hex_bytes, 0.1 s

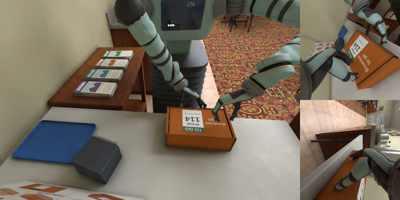R 155 505 488, -6 81 -59, 100 5 -4, 81, tips 13 -11 103, 18 89 104, 3 90 105. L 235 417 370, -3 98 -20, 100 2 -3, 35, tips 13 -16 104, 17 -63 105, 4 -63 105. Base. Camera 1324, -4 66 75, 100 6 0

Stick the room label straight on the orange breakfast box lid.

8008008008008008000008008008008008008008008008007F76D3839800800800932800800800800800800800800800800800800
